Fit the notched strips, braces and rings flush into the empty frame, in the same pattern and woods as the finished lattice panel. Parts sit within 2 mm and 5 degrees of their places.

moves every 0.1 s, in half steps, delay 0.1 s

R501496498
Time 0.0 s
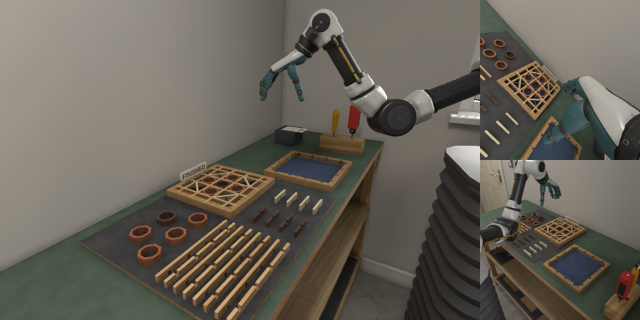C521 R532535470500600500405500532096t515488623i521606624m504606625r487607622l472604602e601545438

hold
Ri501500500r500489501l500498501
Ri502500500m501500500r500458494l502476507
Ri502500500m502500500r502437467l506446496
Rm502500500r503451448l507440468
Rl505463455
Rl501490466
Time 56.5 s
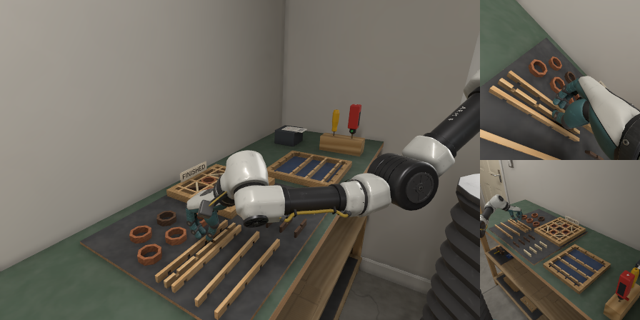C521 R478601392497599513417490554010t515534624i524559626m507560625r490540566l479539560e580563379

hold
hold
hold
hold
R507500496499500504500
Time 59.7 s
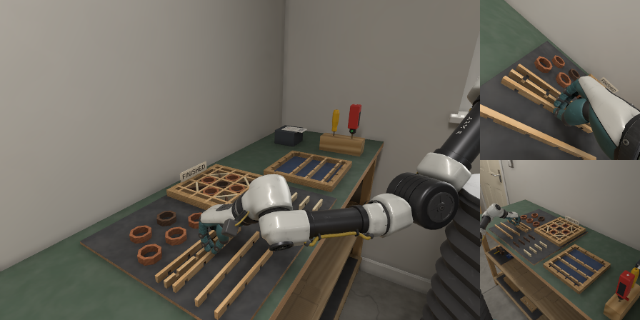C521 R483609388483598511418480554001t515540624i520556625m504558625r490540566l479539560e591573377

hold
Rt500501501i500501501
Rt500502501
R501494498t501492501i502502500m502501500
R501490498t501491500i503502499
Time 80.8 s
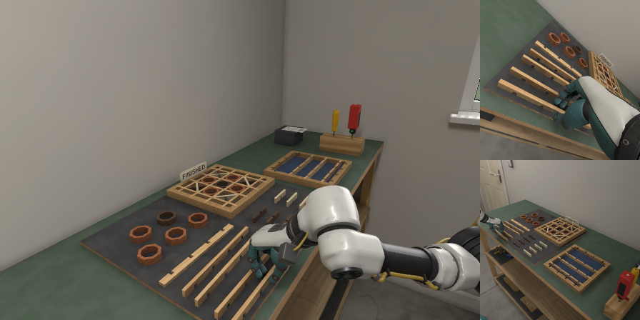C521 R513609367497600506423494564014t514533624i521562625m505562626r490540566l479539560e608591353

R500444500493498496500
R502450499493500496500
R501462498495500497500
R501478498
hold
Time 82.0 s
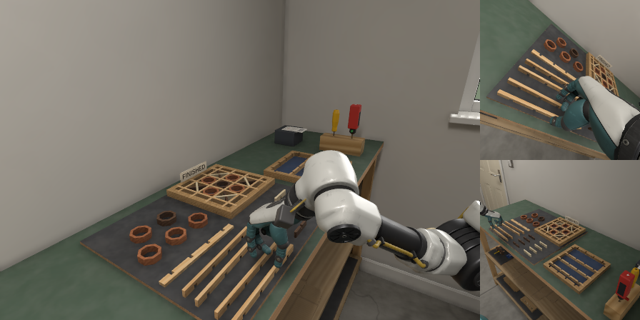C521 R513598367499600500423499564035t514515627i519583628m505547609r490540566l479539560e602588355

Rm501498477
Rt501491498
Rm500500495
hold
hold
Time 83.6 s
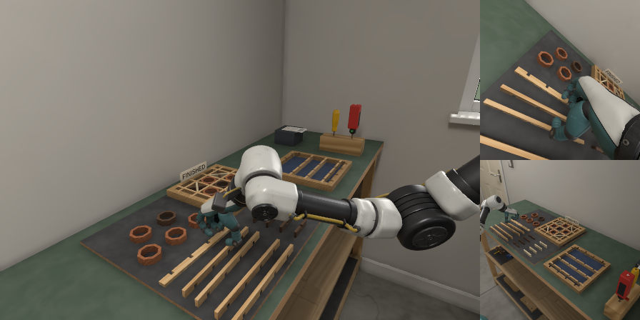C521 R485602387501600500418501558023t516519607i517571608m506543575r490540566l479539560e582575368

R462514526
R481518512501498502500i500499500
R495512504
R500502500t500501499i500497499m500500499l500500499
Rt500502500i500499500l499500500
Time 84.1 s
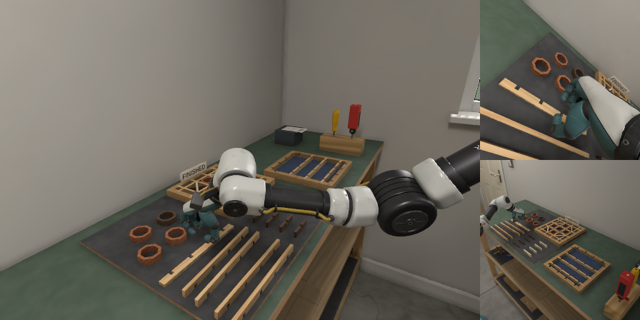C521 R475606393501600499417501556018t517523606i517569608m506543575r490540566l479539560e575569368

Rt500503500i500497499l500500499
Rt500500501i500501500l500501500
R503500497t500501500
R504510499l500500501
R504518499502500501500
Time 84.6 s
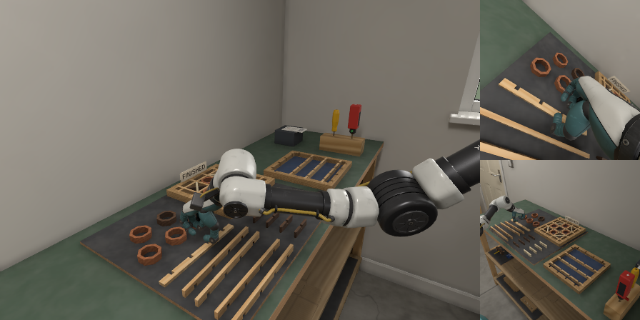C521 R475607393500600500417501556015t517525606i517567607m506543574r490540566l479539559e575569368

R504522499
R501520498
R502516499
R502508499
hold
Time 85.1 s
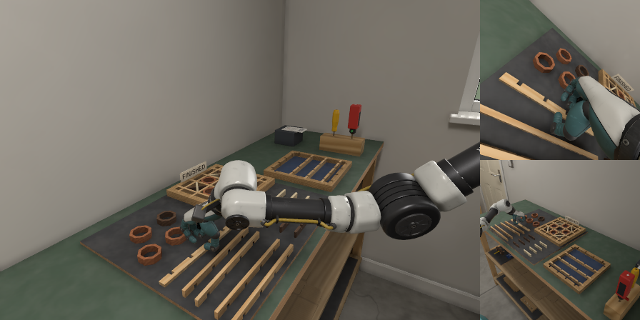C521 R475613393500600501417500556014t517526606i517568607m506543574r490540566l479539560e575570367

hold
hold
hold
hold
R504496499
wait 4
R501502498
R503506497
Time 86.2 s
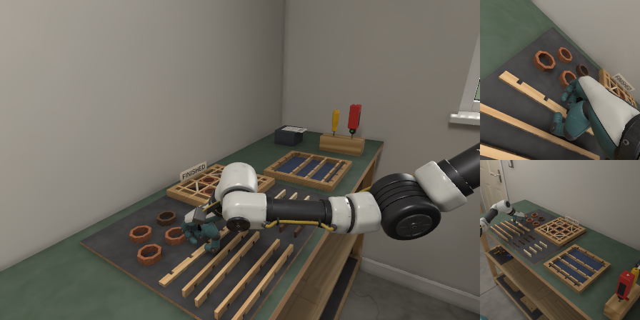C521 R475613394500600501417500556014t517526606i517568607m506543574r490540566l479539560e576570367

R503508497
R502506499
R502506499
hold
R503500497
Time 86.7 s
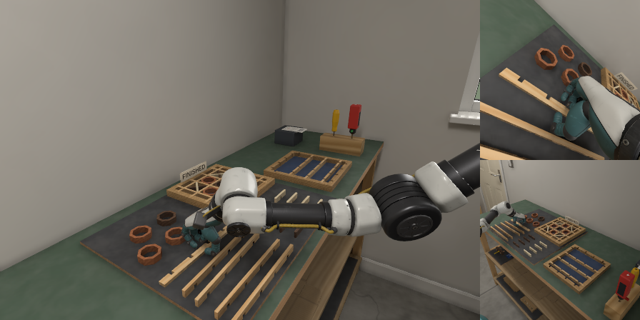C521 R475616394500600501417500556014t517526606i517568607m506543574r490540566l479539560e576570366

hold
hold
R502496499
hold
hold
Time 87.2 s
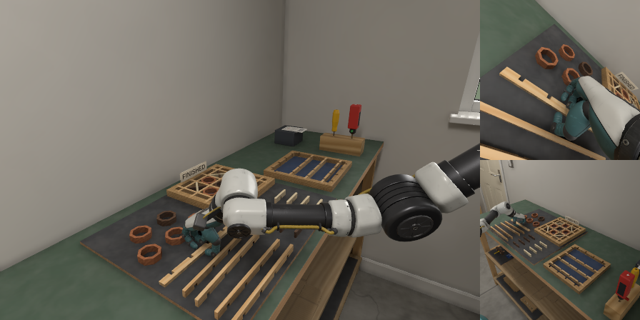C521 R475617393500600501417500556014t517526606i517568607m506543574r490540566l479539560e576570366

hold
Rt500505500i500496500
hold
Rt501504500i501496500
Ri501496500
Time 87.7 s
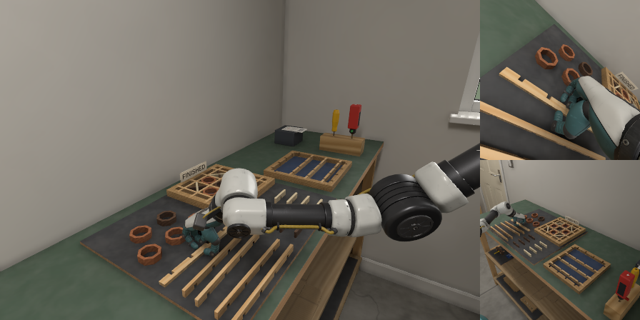C521 R475617394500600501417500556009t517530606i518565607m506543574r490540566l479539560e576570366

Rt500501500i500496500
Rt500502500i500496500
Rt500499500i499500500
Rt500501499i500498499m500500499r500500499l500500499
Rt500502498i500497498m500500497r500500497l501500497
Rm500500497
Rt501503499i501496499m500500497r500500497l501500497
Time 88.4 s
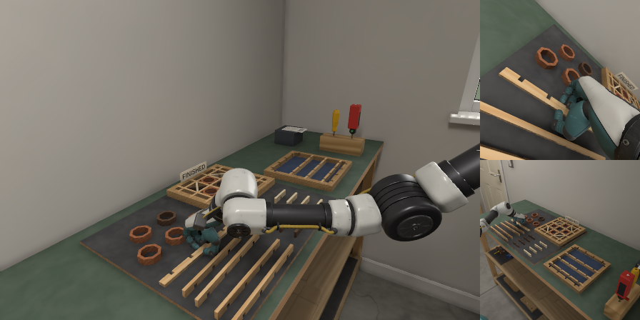C521 R475617394500600501417500556005t517532606i518561607m506543572r490540564l479539559e576570366

Rm500500497r500500497l500500497
Rt500503499m500500497r500500497
Rm500500497r500500497l500500498
hold
Rm500501498r499501498l500501498
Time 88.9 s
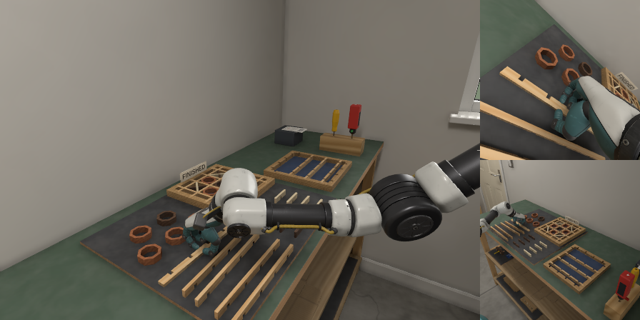C521 R475616394500600501417500556005t518532606i518561608m506543567r491540560l479539554e576570366

hold
R504492499
R503484497m500500499r500502499l500501499
R501476498
R502472499
R502466499
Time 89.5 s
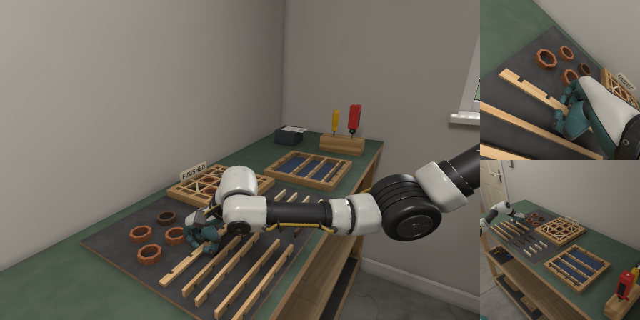C521 R475614393500600501417500556005t518532606i518561608m506544565r490542557l478541552e576570366

R504464499
R501472498
hold
hold
hold
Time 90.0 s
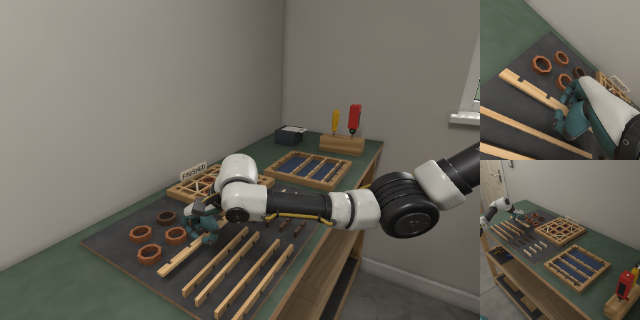C521 R475609393500600501417499556005t518532606i518561608m506544565r490542557l478541552e575570367

hold
R511484507500506500500
R518474519500512500500
R526462532500520500500
R533456540498528501500
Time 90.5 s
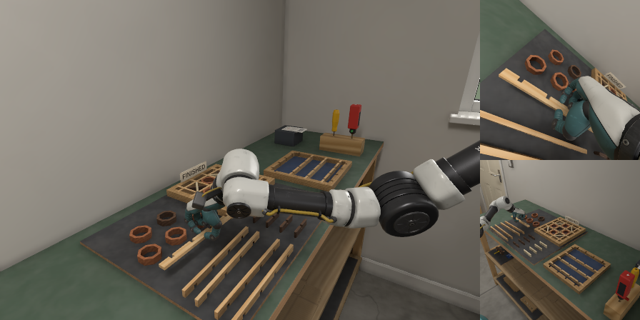C521 R477606396500600501420500561005t518532606i518561608m506544565r490542557l478541552e576570369

R540464550498534501500
R546482555500536500500
R546492557500538500500
R546494557500538500500
R544496556500536500500
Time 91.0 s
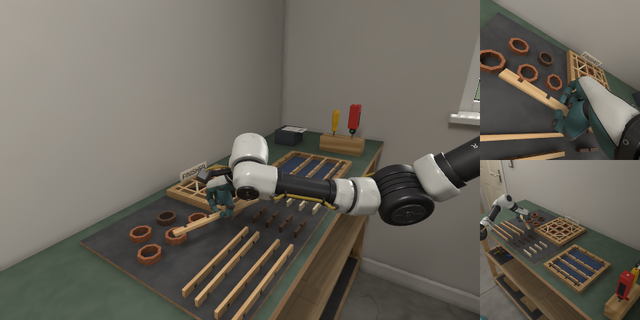C521 R488600411499600500443500582005t518532606i518561608m506544565r490542557l478541552e580570377

R540496550500534500500
R533496540500528500500
R525496528500520500500
R515496516500512500500
R507496504
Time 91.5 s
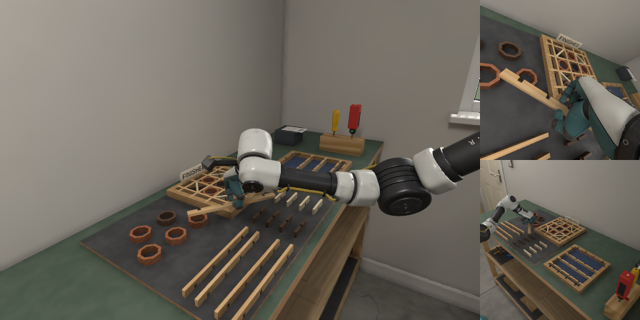C521 R495600422499600499466500594005t518532606i518561608m506544565r490542557l478541552e583569384

hold
hold
B501499496
B505496482
B510491465
B515487450
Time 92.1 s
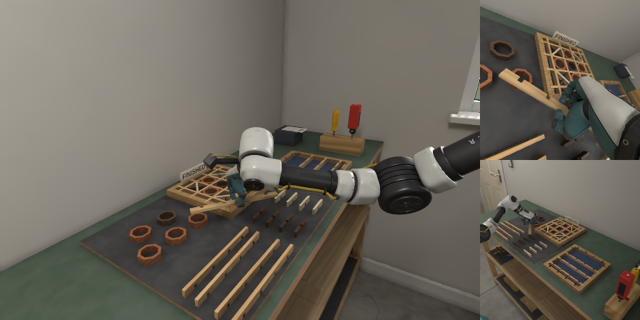C521 R498600426499600500469500595005t518532606i518561608m506544565r490542557l478541552e584569386

B517484440
B518484438
B516485442
B513488454
B509492469
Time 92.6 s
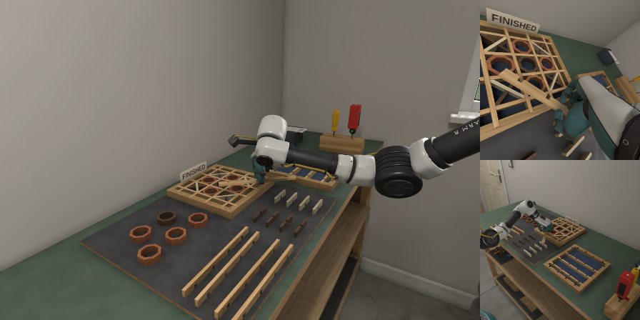C521 R516601461499600499490501599005t518532606i518561608m506544565r490542557l478541552e592569404

B504497487
R502494493502500499500
hold
hold
R501498502
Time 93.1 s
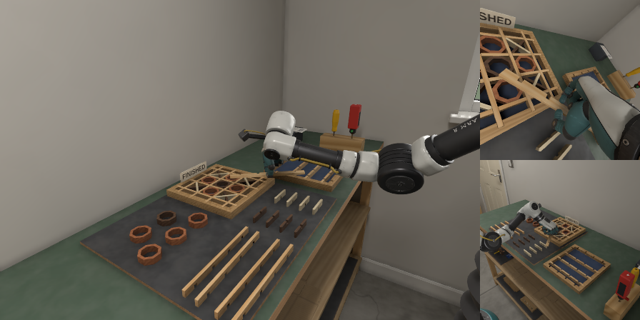C521 R523600469499600500495500600005t518532606i518561608m506544565r490542557l478541552e596569407

hold
hold
hold
hold
hold
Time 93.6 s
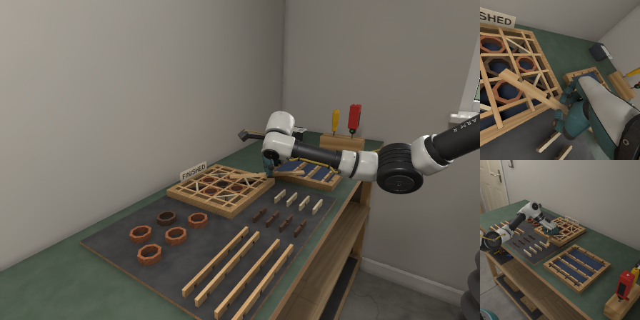C521 R522600469499600500495500600005t518532606i518561608m506544565r490542557l478541552e595569407

hold
R512496505500506500500
R523496514500514500500
R536496523501520502500
R546496528501526502500
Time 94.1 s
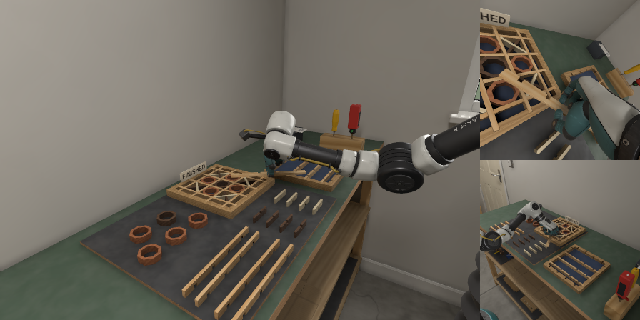C521 R524600471499600500500500600005t518532606i518561608m506544565r490542557l478541552e596569408

R552496532501530502500
R555496536500532500500
R557496537500534500500t500502499i500495497
R557494537500534500500
R557496537501534502500
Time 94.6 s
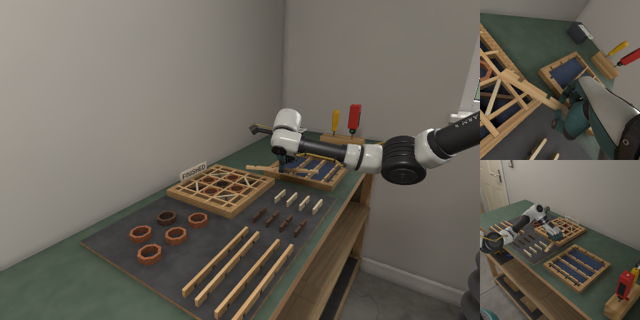C521 R537601480498600501526500596005t518532606i518561608m506544565r490542557l478541552e601566414

R554500534501532502500
R549510531500528500500
R541520525500524500500
R528524517502518499500
R517524509502512499500
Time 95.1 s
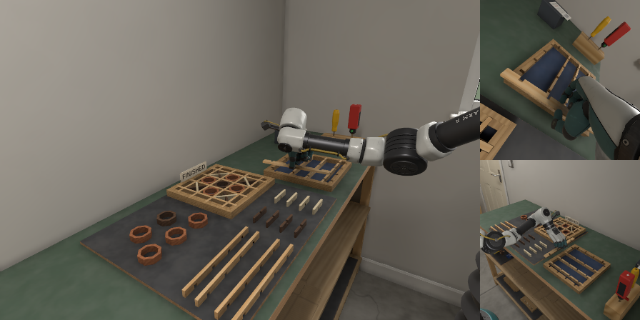C521 R550603490497600501551501586005t518532607i518561607m506544565r490542557l478541552e604563419

R507514502
R503502497
hold
hold
hold
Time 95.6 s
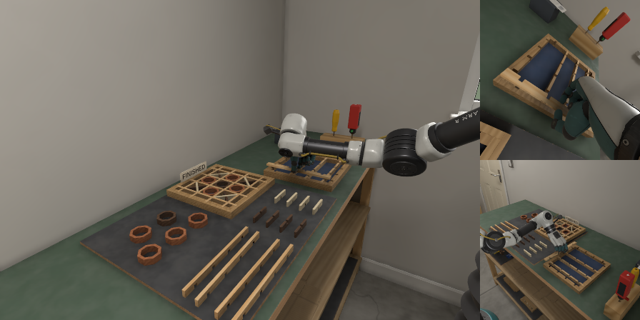C521 R552607491498600502556500583005t518532607i518561607m506544565r490542557l478541552e604563419

R501504498501498502500
R501510498501496502500
R503516497501496502500
R501516498501496502500
R501514498
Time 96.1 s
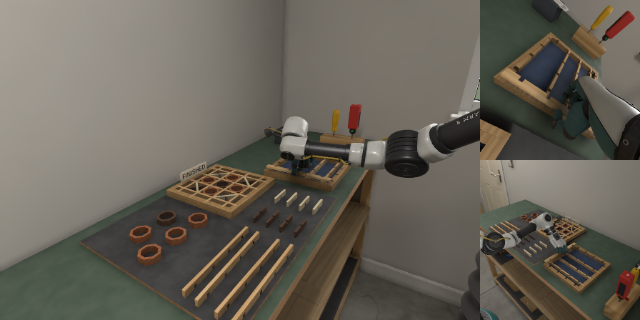C521 R552610491496600502554500584005t518532607i518561607m506544565r490542557l478541552e605564418

R501508498
hold
R501498498
hold
hold
Ri501497499
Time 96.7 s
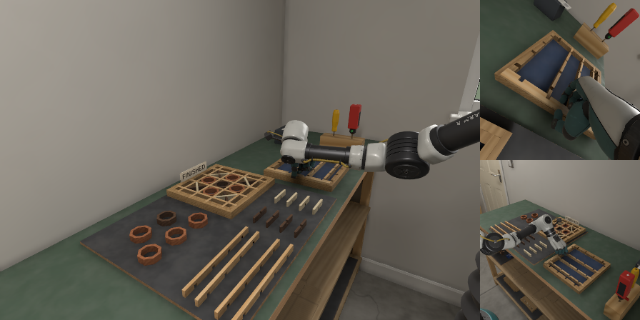C521 R552613491496600502553500585005t518532607i518561607m506544565r490542557l478541552e605565418

Rt500501500i500499500
Rt500499500i500501500
Rt500496500i499503500
Rt500494500i500505500
Rt499494501i499506500m500499504r500499504l500499503
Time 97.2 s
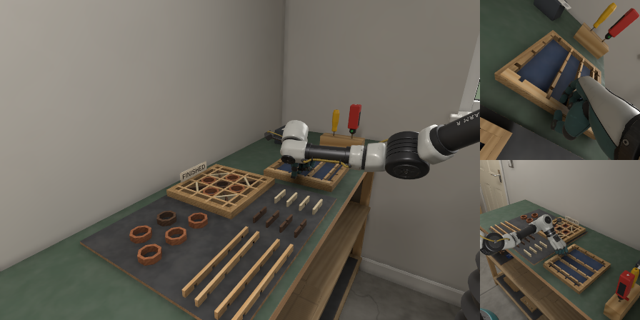C521 R552613491496600502553500585009t518529607i518563608m506544565r490542557l478541552e605565418

Rt499497500m500500506
Rm500500506
Ri500501500m500500505r500500502l501498503
Rr500500502l501499503
R503494497m500500502r500500502l501499503
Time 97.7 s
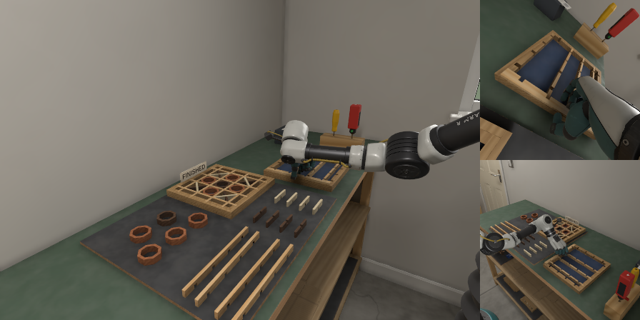C521 R552613491496600502553500585016t517525607i517568608m506543573r490541562l478539556e605565418

R503484497r500500502
R501474498m500500501r500500502l500500502
R501462498r500500502
R501456498
R501460498r500499501
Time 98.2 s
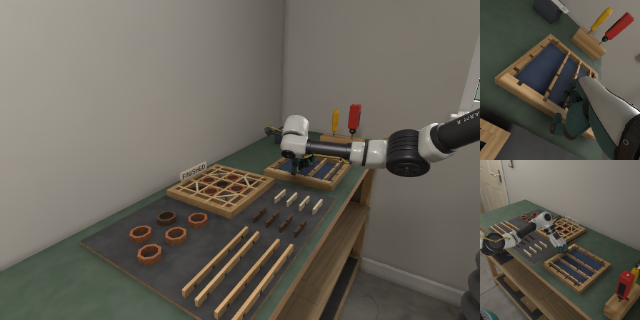C521 R552607491496600502553500585016t517525607i517568608m506543574r490541565l478539559e606564419

R501470498r500499501
R501482498
hold
hold
hold
R498494492500494500500t500501500
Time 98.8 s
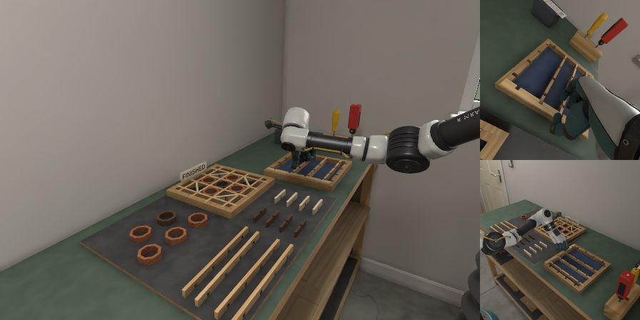C521 R552602491496600502553500585016t517525607i517568608m506543574r490540566l478539560e607562421

R492492488500488500500
R487492483502480499500
R483494478502474499500
R480496475500468500500
R477496473500464500500
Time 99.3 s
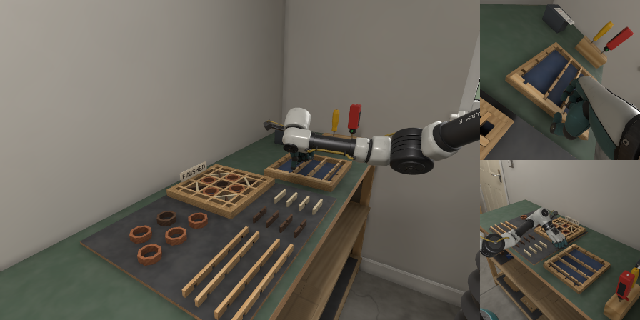C521 R549602488496600502542499591015t517526607i517568608m506543574r490540566l478539560e610563421

R477496472500462500500
R478496469500462500500
R478496469500462500500
R478498469500462500500
R481496470500462500500
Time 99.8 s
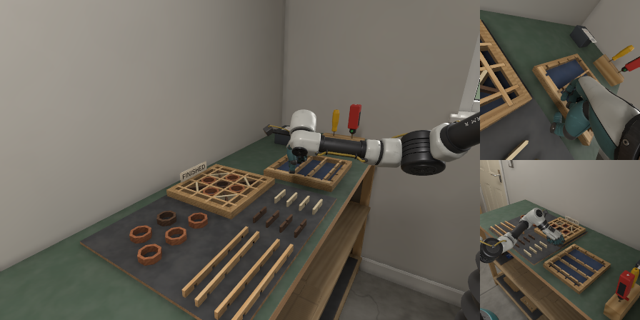C521 R543602481496600501509499600015t517526607i517568608m506543574r490540566l478539560e617565422

R481496470500462500500
R482496470500462500500
R482498470500462500500
R482496470498464501500
R482496470500462500500
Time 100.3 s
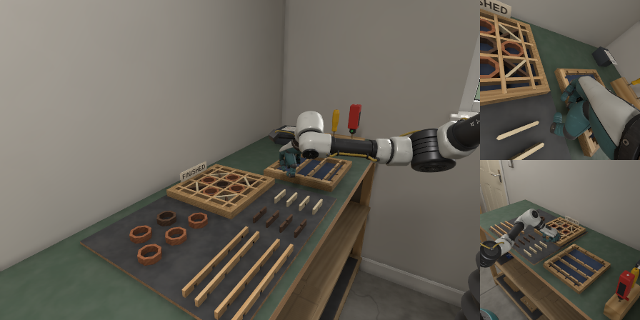C521 R538602473497600500474499597015t517526607i517568608m506543574r490540566l478539560e624564424

R484496469500462500500
R486496469500462500500
R487496471500462500500
R488498468500462500500
R488496468500462500500
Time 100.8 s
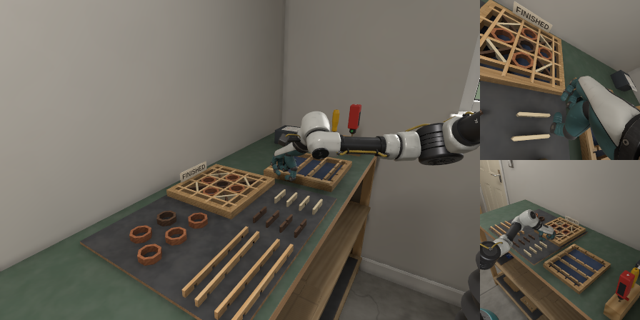C521 R535602466498600499443500582015t517526607i517568608m506543574r490540566l478539560e629560427

R489496470500464500500
R489496470500464500500
R491498469500462500500
R493496469500462500500
R495496468500462500500
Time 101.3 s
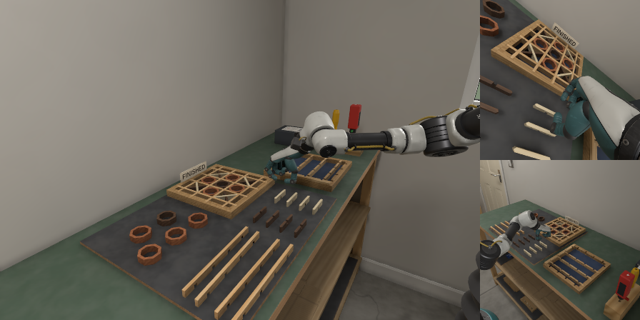C521 R532602458498600498419499558015t517526607i517568608m506543574r490540566l478539560e633556430

R495496468500462500500
R495498468500462500500
R495496468500464500500
R496498468502464499500
R498498467502462499500
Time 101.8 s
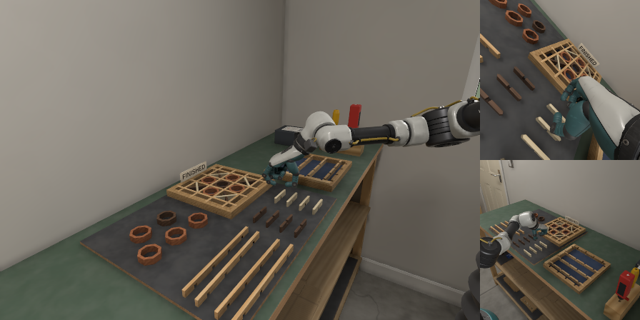C521 R531602450499600498404500527015t517526607i517568608m506543574r490540566l478539560e635551433

R499498469500462500500
R499496469500462500500
R501496468500462500500
R501496468500464500500
R501496470500468500500
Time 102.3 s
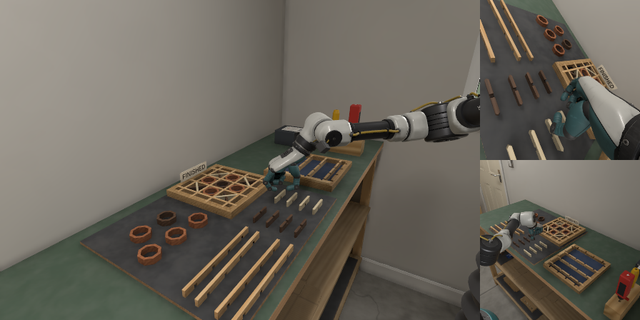C521 R531602442500600499400500493015t517526607i517568608m506543574r490540566l478539560e634548434

R501496477500474500500
R501496481500480500500
R501498489500488500500
hold
hold
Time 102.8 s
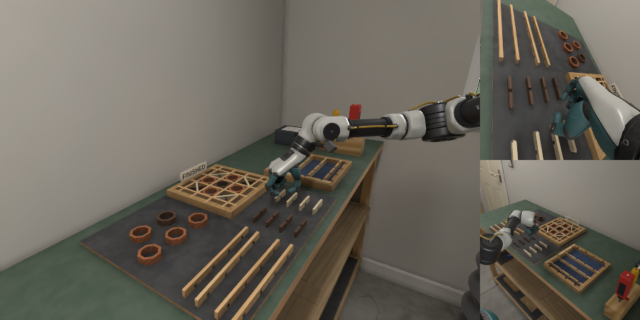C521 R531602437500600499404499472015t517526607i517568608m506543574r490540566l478539560e633548434

hold
hold
hold
R499498498
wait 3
B500498500
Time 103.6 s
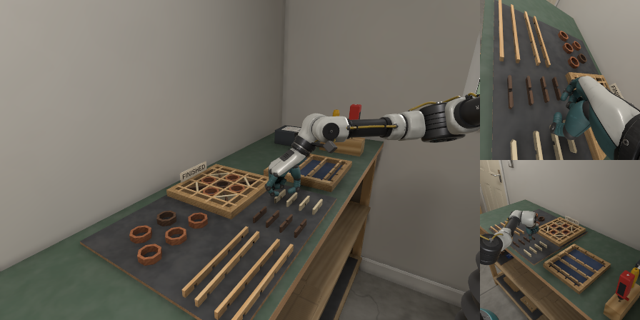C521 R531602437500600499404499471015t517526607i517568608m506543574r490540566l478539560e633548434

B499494499
B499488497
B498481495
B497475494
B496470493
